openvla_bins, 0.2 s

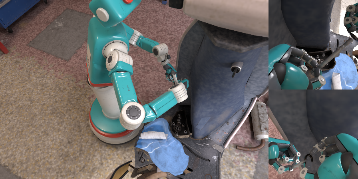R 195 -43 918, -32 -24 92, 94 -17 28, 4, tips 11 20 72, 12 39 73, 4 29 43, -6 28 38, -14 27 35. L 176 -37 980, -19 96 -22, -90 -26 -35, 0, tips 11 -24 72, 12 -34 73, 4 -29 43, -6 -28 38, -14 -28 35. Camera 1342, -11 -55 -83

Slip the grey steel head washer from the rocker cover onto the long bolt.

128 128 129 128 128 128 0 128 128 128 128 128 128 128 128 128 128 128 128 128 128 128 128 128 128 128 128 128 0 128 128 128 128 128 128 128 128 128 128 128 128 128 128 128
